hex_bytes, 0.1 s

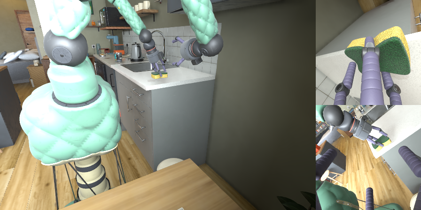R 97 81 832, -35 19 92, 94 6 34, 102. L 16 230 1102, 36 91 19, -81 41 -42, 52. Camera 1227, -1 38 92, 100 2 0

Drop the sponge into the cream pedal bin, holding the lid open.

7468588567C077F7D20008317E08007EC80C7DB821
